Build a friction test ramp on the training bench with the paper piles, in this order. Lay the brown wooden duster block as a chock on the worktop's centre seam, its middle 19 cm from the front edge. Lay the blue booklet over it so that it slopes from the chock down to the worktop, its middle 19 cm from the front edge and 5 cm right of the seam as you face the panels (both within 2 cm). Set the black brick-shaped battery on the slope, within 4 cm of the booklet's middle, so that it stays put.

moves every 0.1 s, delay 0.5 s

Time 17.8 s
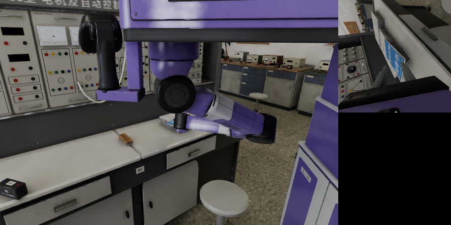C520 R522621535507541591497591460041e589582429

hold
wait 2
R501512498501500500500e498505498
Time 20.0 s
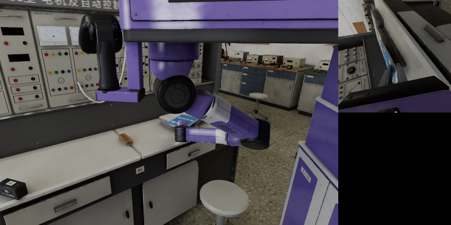C520 R524632542508530595498595470015e586588430

R498455502
R488457497498502501500
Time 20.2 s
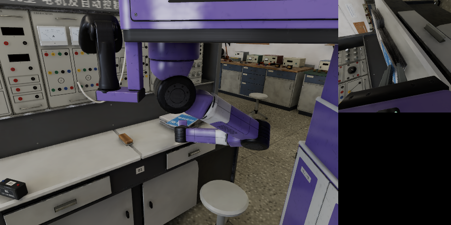C520 R524632542508530595497596471014e585589430

R472468489499504502500
R460480484501505502500
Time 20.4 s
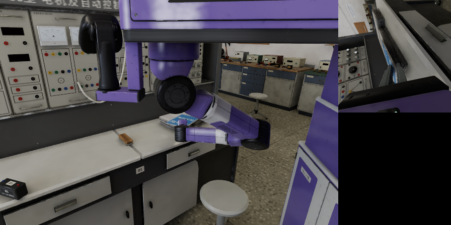C520 R524629542508529595498596471013e586588430

R453491481502506502500
R451497480502507503500
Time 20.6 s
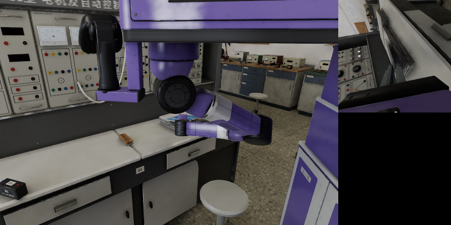C520 R524621543508530595497596471008e588584431

R450499479502507503500
R450499479503507503500
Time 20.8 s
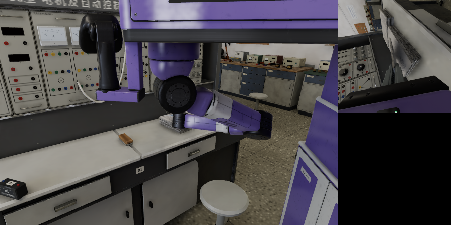C520 R520612541510531595496595470005e588581435

R450499479503507503500e432548507
R451499479502506502500e425555485
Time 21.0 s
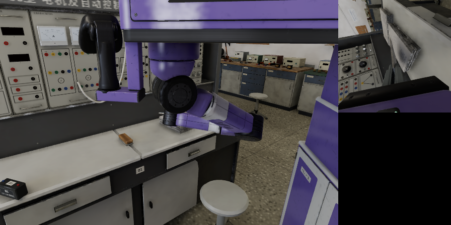C520 R511609538513530594493595470005e583586441

R452499479502506502500e422552471
R456499480502506503500e428539469
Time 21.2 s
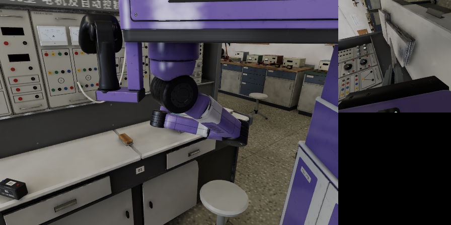C520 R500609533518530594489595472005e573595448

R461499483503505502500e440526470
R465498486503503502500e446520468
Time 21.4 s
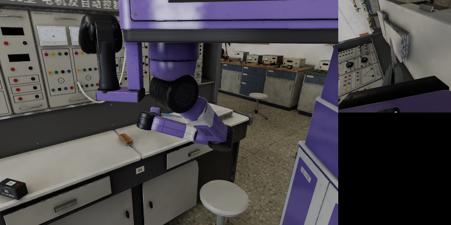C520 R489609529522528593486596474005e560604454

R468500486502503501500e453513473
R470504486502503501500
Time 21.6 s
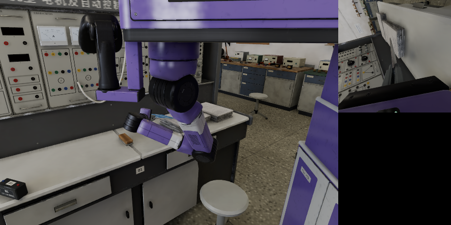C520 R478609524527529592483595475005e543617452

R470505487502503501500
R471510488501502501500e478496511
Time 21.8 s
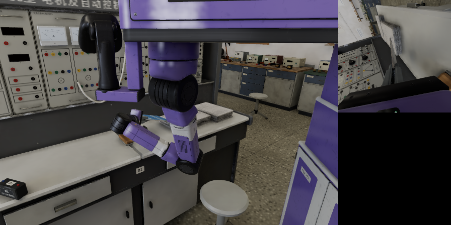C520 R468609520531529591480595477005e525626445

R472521489501501501500e480501492
R476530491501501501500e484505478
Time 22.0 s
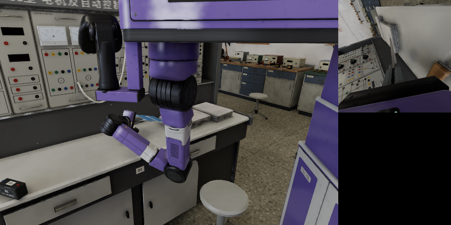C520 R461609517533528590478595479005e513631437

R483533493e490505475
R490530495e497504481
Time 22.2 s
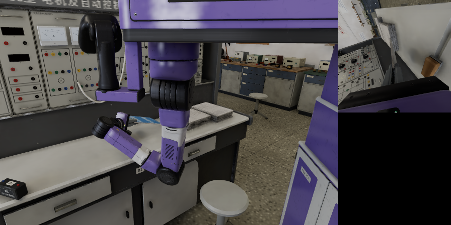C520 R454611514536527589477595481005e505632435

R496523497
R499514499
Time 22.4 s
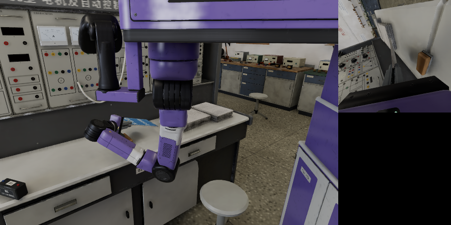C520 R448614511537527589476595481005e500631438

R500506500
hold
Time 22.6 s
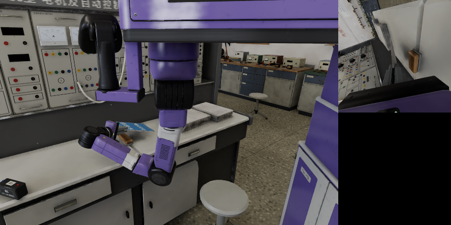C520 R443622509538527588475595482005e496632434

hold
hold
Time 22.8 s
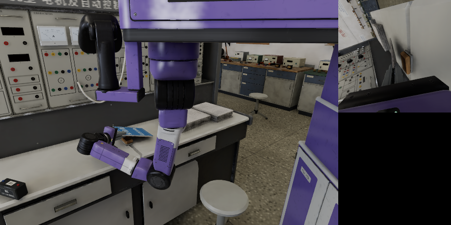C520 R441628508538526589475595482005e495632429

R500499500500500501540
R500499500500500501540
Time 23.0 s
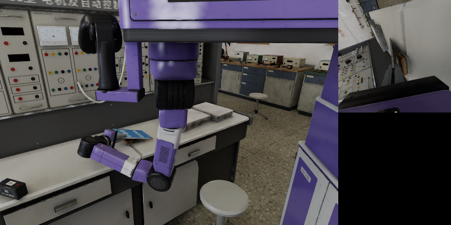C520 R441631508538526589475595482005e495633427

R500499500499500500540
R500498500499500500540
R500498499500500500540
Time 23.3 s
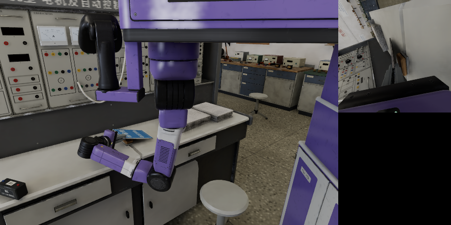C520 R441631508538526589475595482005e495633427

R501499499500500500537
hold
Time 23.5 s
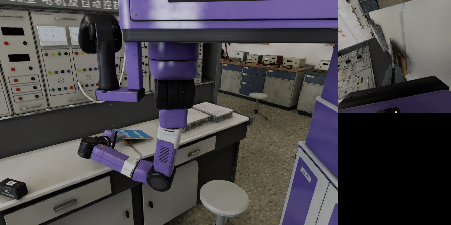C520 R441631508538526589475595483008e495633427

hold
R498497495
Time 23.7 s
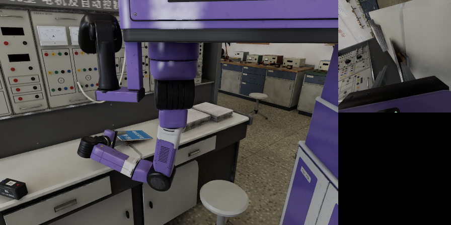C520 R441631508538527589475595482045e495633428

R493494483
R490488476498499501500e491500496
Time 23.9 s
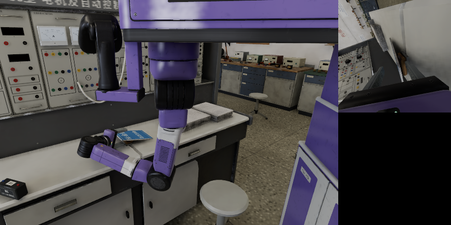C520 R441631508538527589475595482080e495633428

R490479478495499503500e488499499
R492473481492499504500e484496506
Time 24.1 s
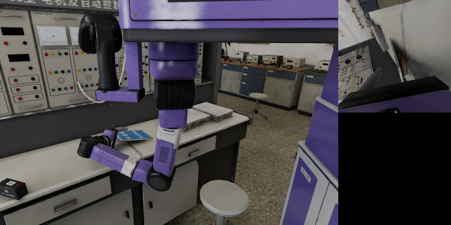C520 R441631508538527589475595482085e495633428

R487474485490496504500e480495505
R474478488488490503500e475495500
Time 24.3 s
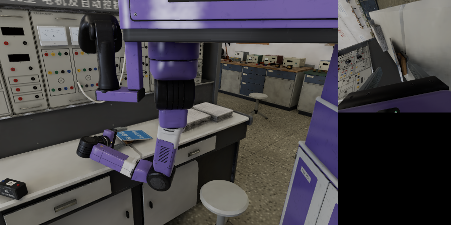C520 R440630506538527589475595482085e495633428

R464480489488486501500e471493497
R453485489489482500500e470492499
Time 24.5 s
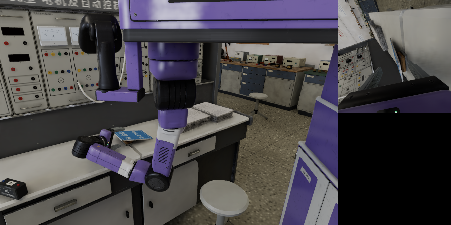C520 R437627501536530588474594479085e493633427

R442492489490478499500e473490505
R437495487491476498500
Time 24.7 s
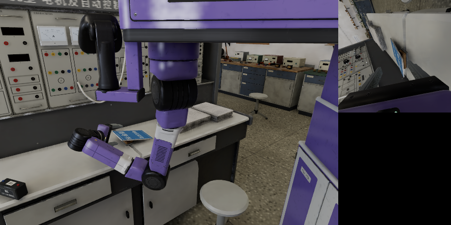C520 R435621497534537586471592472085e490632428

R438496484492474497500
R442497479492474496500
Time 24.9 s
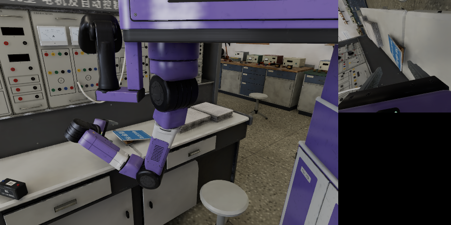C520 R428617494525546585473588461085e484631428

R446497475492474495500
R449497472492474495500
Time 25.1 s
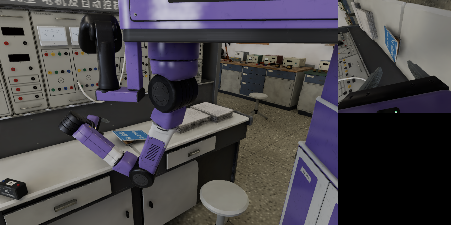C520 R417614492513553584480584450085e477629428

R453498468493474494500
R458498466494474493500
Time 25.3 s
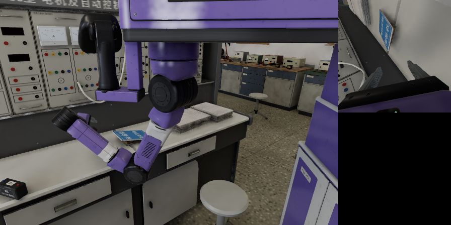C520 R402613489499559581492581442085e472626430

R463498464494474493500
R469498463495474492500
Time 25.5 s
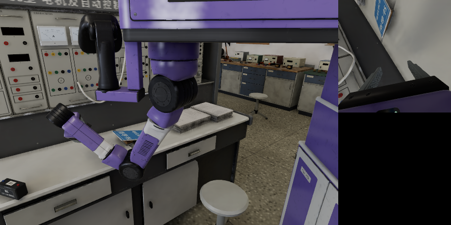C520 R390613484486564576507577437085e467624432

R474499463496474491500
R479499463497474491500
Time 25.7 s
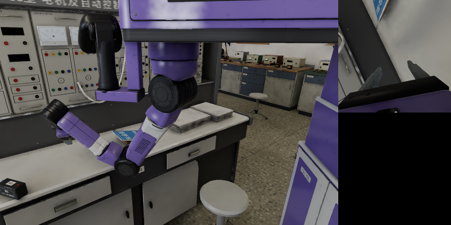C520 R379612477474569568523572435085e462621434

R483499462498474491500
R487499464498475491500
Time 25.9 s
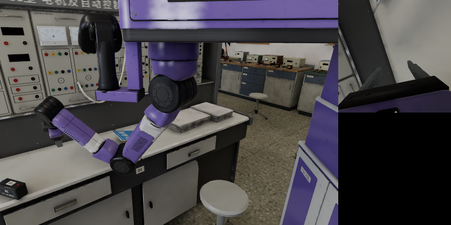C520 R369612469466573559540568438085e458618434

R491499465499475491500
R496499466501475491500
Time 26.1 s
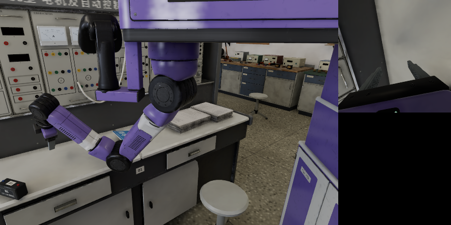C520 R363612461460578549556563446085e454616435

R498499468502475491500e492488513
R501499471502475491500e493482525
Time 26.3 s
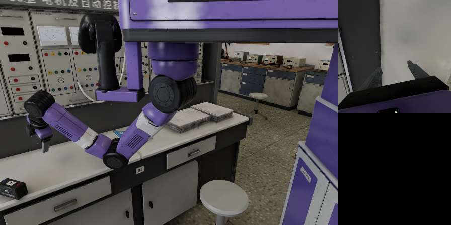C520 R358612452457582539570557457085e451613435

R504500474503475491500e494481526
R505501476504474492500e494483520
